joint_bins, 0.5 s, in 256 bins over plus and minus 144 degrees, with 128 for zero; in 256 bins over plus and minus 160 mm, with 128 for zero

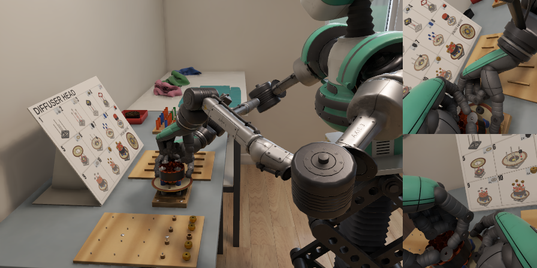R joints 54 34 -70 102 24 -27 102, 526 91 878, 2 86 -50, 100 -2 2, 46, tips 18 5 124, 15 89 125, 6 44 74, -10 40 66, -21 39 59. L joints 61 49 -54 113 62 -68 14, 505 98 914, 0 -1 -100, -75 66 -1, 5, tips 17 -32 107, 18 -59 108, 7 -45 64, -10 -42 58, -22 -41 52. Torso joints 232. Base. Camera 375 927 1296, 8 -94 -34, -100 -8 -2

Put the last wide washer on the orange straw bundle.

128 128 128 128 128 128 128 124 129 128 127 128 128 128 128 128 128 128 128 128 128 128 128 129 128 129 129 129 126 128 0 128 128 128 128 128 128 128 128 128 128 128 128 128 128 128 128 128 128 128
